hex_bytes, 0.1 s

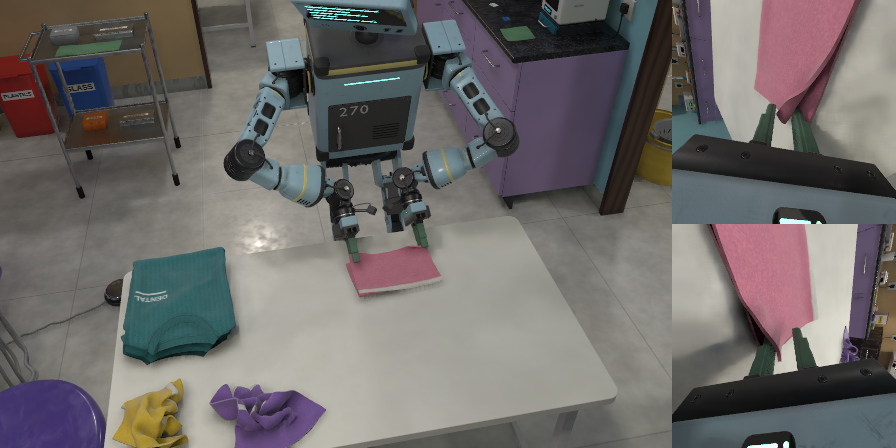R -5 1341 1394, 20 62 -76, 17 -79 -60, 25. L 201 1342 1450, 20 62 -76, -17 78 60, 24. Base. Camera 2172, -3 65 76, 100 5 0

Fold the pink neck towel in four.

7FF7E57AF84B80980AC6A7FB8187A77D07FA807C88800800800
